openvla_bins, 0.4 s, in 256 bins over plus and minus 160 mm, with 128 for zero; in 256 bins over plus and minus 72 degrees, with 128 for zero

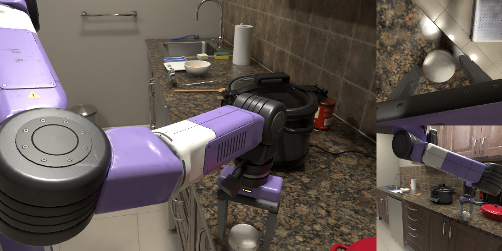R 113 223 648, -1 90 44, -92 -17 34, 80. Camera 534, 1 -90 -43

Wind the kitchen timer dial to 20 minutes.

128 117 123 128 128 128 186
